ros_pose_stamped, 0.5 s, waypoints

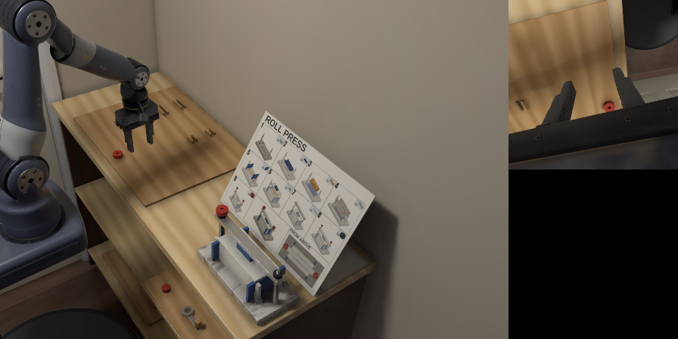R 406 51 154, 0 -1 -100, -100 -4 0, 53. Base. Camera -165 -1126 1122, 50 59 -63, 78 -62 4
pose: {position: {x: 0.4060, y: 0.0509, z: 0.1540}, orientation: {x: 0.723, y: -0.691, z: 0.003, w: 0.003}}
gripper: {position: 0.0529}
base: {forward: 0.0000, left: 0.0000, turn_left: 0.000}

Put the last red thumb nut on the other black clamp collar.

pose: {position: {x: 0.3924, y: 0.2030, z: 0.0791}, orientation: {x: 0.866, y: -0.499, z: 0.000, w: 0.002}}
